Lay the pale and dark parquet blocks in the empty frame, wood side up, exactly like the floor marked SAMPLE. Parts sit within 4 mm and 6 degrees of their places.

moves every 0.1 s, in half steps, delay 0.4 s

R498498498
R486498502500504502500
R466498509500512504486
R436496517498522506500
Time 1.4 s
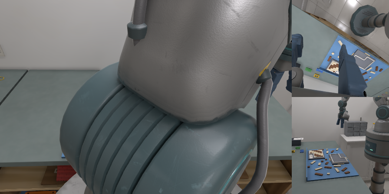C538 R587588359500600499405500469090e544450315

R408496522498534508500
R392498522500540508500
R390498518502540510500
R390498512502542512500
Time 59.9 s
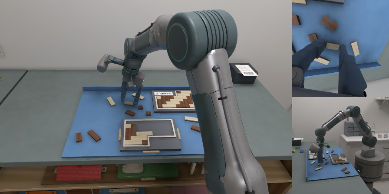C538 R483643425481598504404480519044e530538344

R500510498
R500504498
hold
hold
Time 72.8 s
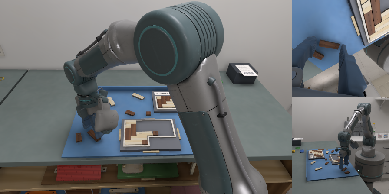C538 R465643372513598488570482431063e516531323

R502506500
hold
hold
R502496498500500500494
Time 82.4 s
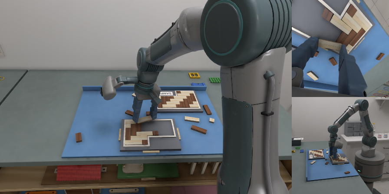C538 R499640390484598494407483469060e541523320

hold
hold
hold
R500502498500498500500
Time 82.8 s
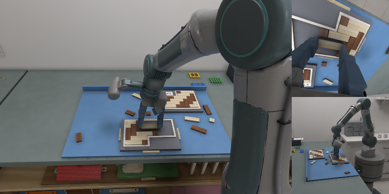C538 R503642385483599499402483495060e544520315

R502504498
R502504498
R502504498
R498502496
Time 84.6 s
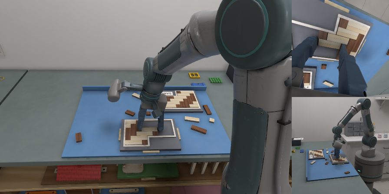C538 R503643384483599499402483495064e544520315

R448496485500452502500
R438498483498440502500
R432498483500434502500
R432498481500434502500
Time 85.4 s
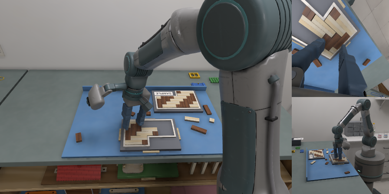C538 R486639380486598489421482441044e536523318

R432498481498434502500
R434498481500434500500
R434496481500436500500
R434498481498438500500
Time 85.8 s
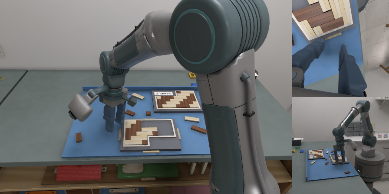C538 R473639376492598483453481414044e529526322

R442504483498444500500
R452510485498452502500
R468512489500466502500
R482514494500480500500
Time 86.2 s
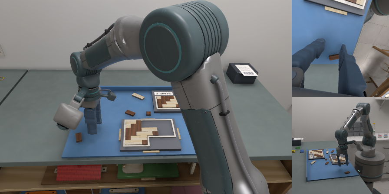C538 R456639372502598480505480402044e516532325

R492508498500492500500
hold
R502496498500500502500
hold
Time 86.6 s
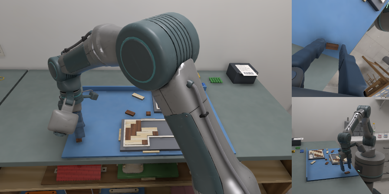C538 R448643370508598481532479407044e508537326

hold
R502506500
R502516498
R502518498
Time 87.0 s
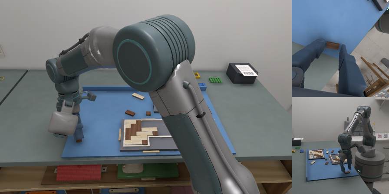C538 R447643370508598481533479408044e508537326

R502516498
R504512498
R504506498
hold
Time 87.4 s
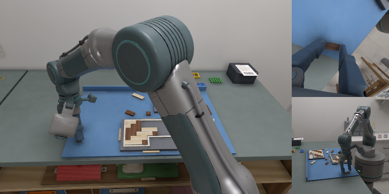C538 R447646369508598481532479408044e508538327

hold
R502498498500500500494
hold
hold
hold
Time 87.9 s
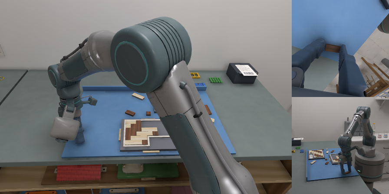C538 R448648369507598481533479408044e507538327

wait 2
R502488498
R506474500
R530464507500504500500
R562462515500508500500
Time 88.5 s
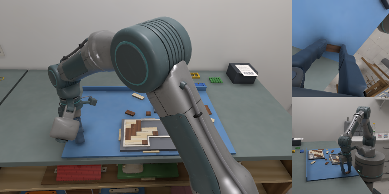C538 R448648369508598481532479408039e507538327

R594470526500512500500
R614482530500516500500
R623492532500518500500
R625496532500516498500
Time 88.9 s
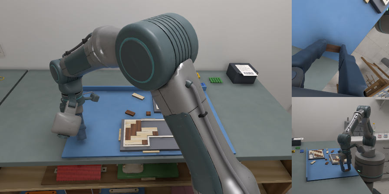C538 R451643370507598480531479407039e509536327

R623498532500516498500
R621498532500516498500
R610500528500516498500
R592502524500512498500
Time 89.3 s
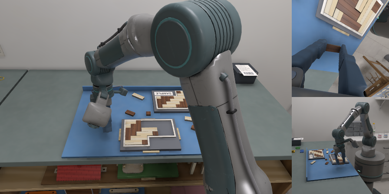C538 R479640378504598480518479404039e526528325

R564506517500508498500
R540506511500506498500
R520502504
hold
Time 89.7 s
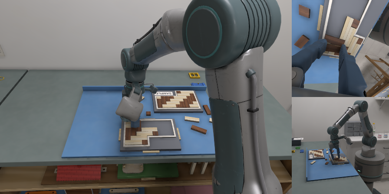C538 R502640384502598479508479403039e536526325

R500498498
hold
hold
hold
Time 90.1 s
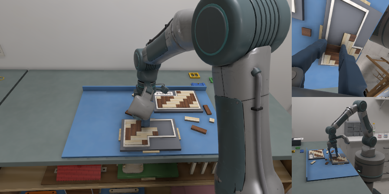C538 R507641386502598478505478403039e538525326

R502500498
R502504498502500502500
R500506500
R500504500
R498502498
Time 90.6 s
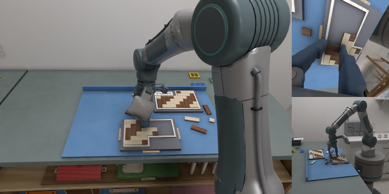C538 R507641386502598478505478402039e538526326

R498500494
hold
R500500498500500500504
hold
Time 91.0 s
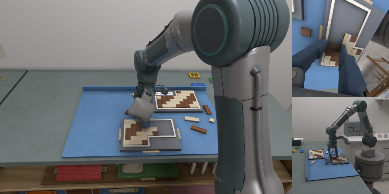C538 R507643386501598479505479402039e538526327

hold
hold
hold
hold
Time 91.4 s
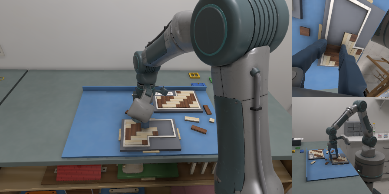C538 R506643385501598479505479402042e538526327

R502486498
R502476498500498498500
R496476508500486498500
R490484522500470500500
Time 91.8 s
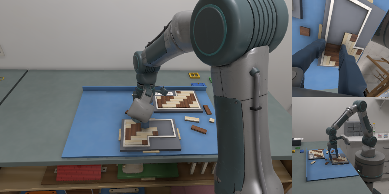C538 R506643385501598479505479402043e538526327

R483494534500456500500
R479498542500444500500
R477498546500438500500
R479498548500438500500
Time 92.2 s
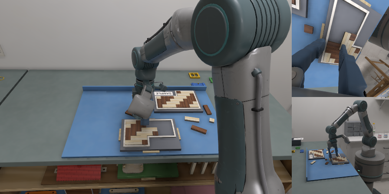C538 R506639388504598479516479404043e537526327

R479498546500440500500
R479498544500442500500
R481504540502446500500
R485510534502454500500
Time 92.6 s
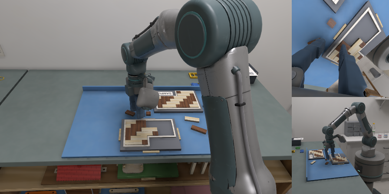C538 R501639398513598482555478420043e531531334

R490514524502468500500
R494514516502482500500
R500508506500492500500
R502500500
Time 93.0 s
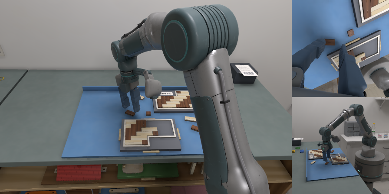C538 R497641406519598488582478448043e526535339

hold
hold
R502508498
R502516498502500502500
